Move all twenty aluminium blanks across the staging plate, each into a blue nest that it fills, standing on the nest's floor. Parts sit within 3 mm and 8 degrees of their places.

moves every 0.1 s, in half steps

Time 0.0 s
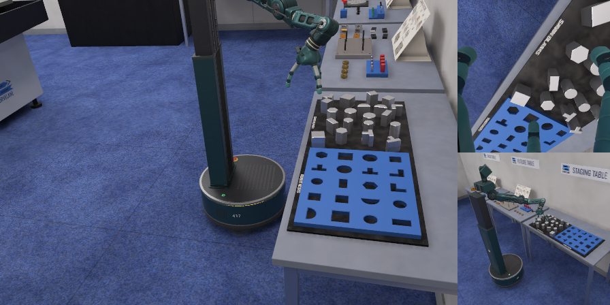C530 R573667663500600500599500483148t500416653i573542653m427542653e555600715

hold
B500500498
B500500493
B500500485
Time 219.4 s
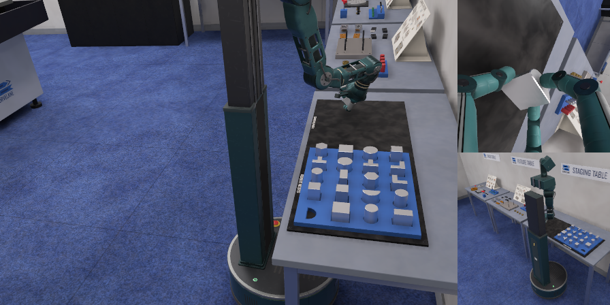C530 R620700692487561579537429560044t500464652i515509651m468519652e576645627

R475464534537542553500i491496496
R483460528537540553500i491496496
R492464520534536551500i491496495m522488491
R496470513529530545500i491496495m522488491
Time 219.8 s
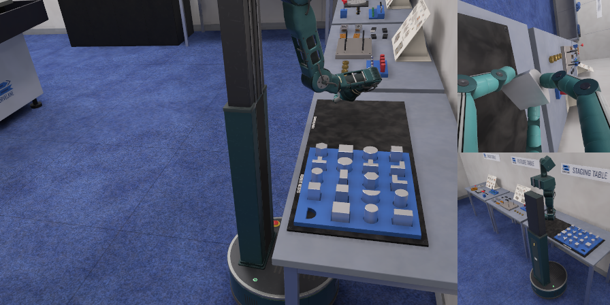C530 R616692699495534594576440526044t500464652i515509651m468519652e573646624

R499480507520520531500i491496495m522488491
R500494503513512518500i491496496m522489491
R501520501507506510500i491496496m522489491
R500544500i491496496m522489491
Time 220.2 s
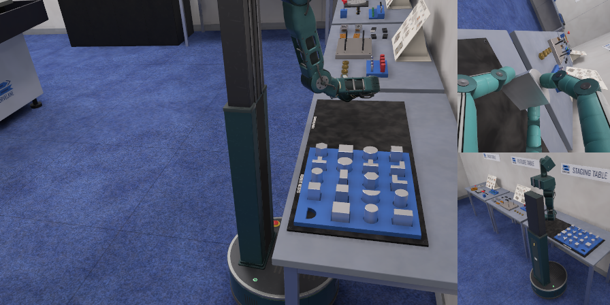C530 R616691700501523597587452511044t500464652i515509650m468519651e573646623

R500554500i491496496m522489491
R501554499i491496496m522489491
R501548499i491496496m522489491
R499538499i491496496m522489491
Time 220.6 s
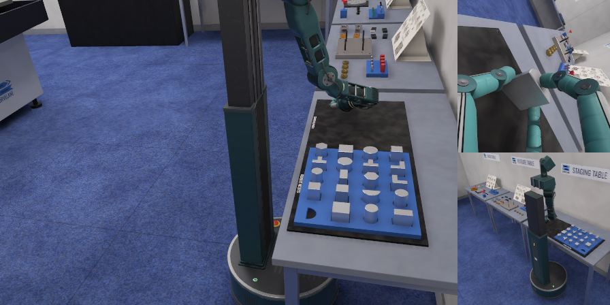C530 R616702700501522597587452510044t500464652i515509650m468519651e580644626

R499522499i491496496m522489491
Ri491496496m522489492
R500500500i491496496m522489492
Ri491496496m522489491
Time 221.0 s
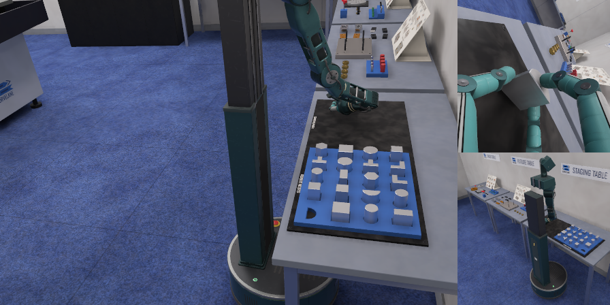C530 R616705700501523597587452511044t500464652i515509650m468519651e582643627

Ri491496496m522489491
R500504500i491496496m522489491
R500510500i491496496m522489491
R500510500i491496496m522489491
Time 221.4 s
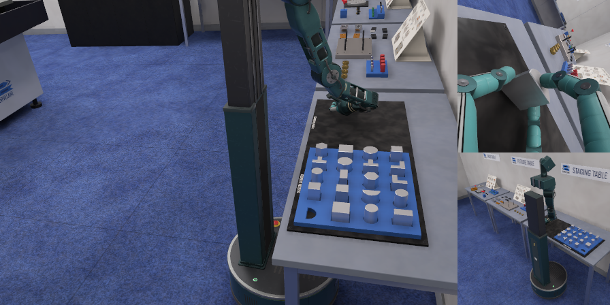C530 R616706700501523597587452511044t500464652i515509650m468519651e583643627

R500510500i491496496m522489491
R500510500i491496496m522489491
R500510500i491496496m522489491
R500500500i490496496m522489492
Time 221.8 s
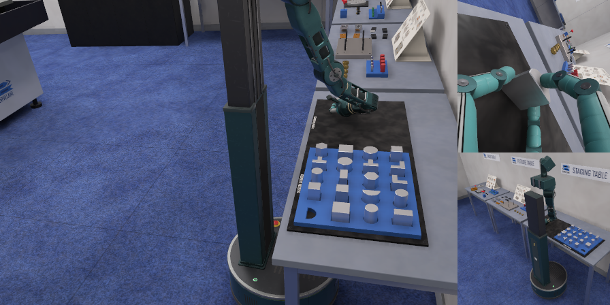C530 R616707700500522598587452510044t500464652i516509650m468518651e586641628

Ri490496496m522489492
Ri490496496m522489492
Ri491496496m522489492
Ri490496496m522489492
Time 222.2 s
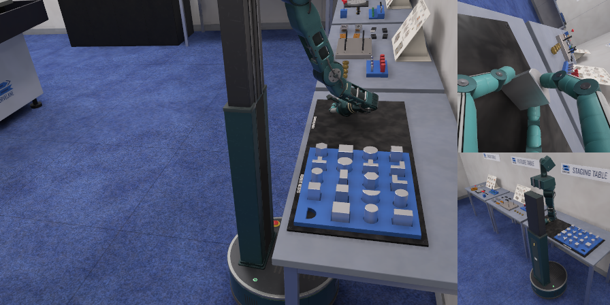C530 R616707700500523597587452511044t500464652i515509651m468518651e585642628

Ri490496496m522489492
Rt500514496i492497497m518491494
R500500500t500505499i497499499m507497498
R500500497t500499500i501500500m499500500
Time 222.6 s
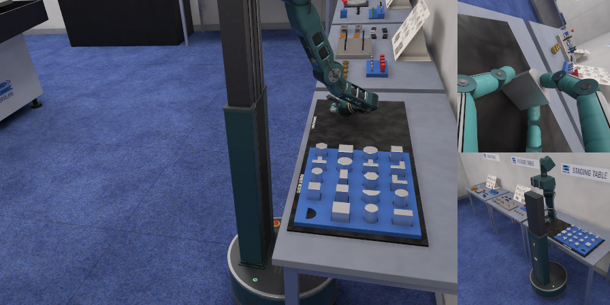C530 R616707700501523597587452511045t500464652i515509651m468519651e585642628

Rt500499500i501501500
R500500494t500499500i502501500m499501500
R500494486t500499500i502501500m499501500
R500488477t500496499i506503500m496502500
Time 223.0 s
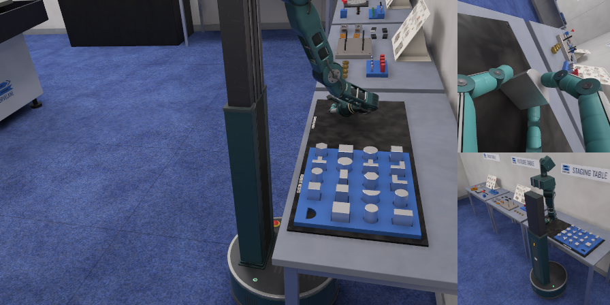C530 R616707699500523597587452511049t500461652i517510651m465520651e583643627

R498478467t500488499i516509501m489506500
R498472459t500486500i523513502m488507501
R500462460t500492501m492504501
R500456466t500499501m498501501
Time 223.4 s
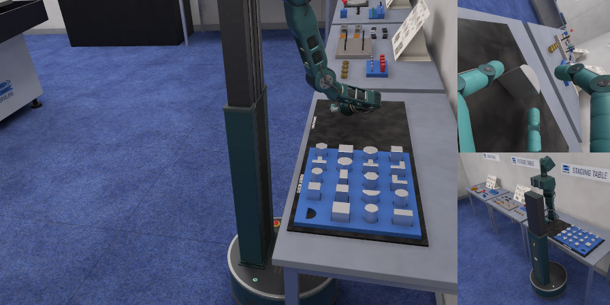C530 R616701691501523597587452511081t500448652i537521653m455526652e576646622

R500470480t500503500i505503500m502499500
R500490494t500503500m503498500
R500498500
Rm502499500
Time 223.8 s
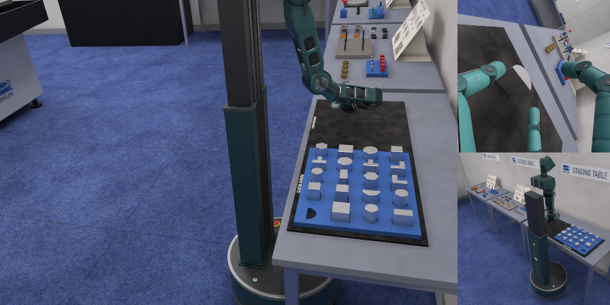C530 R616697688501523597587452511081t500451653i541524653m457525652e573646620

R500498500t500502500i498499500m502499500
R497486503500496492500t500507500i493496500m506496500
R494472509500490483500t500512500i489494500m510494500
R486464517500478469500t500512500i489494500m510494500
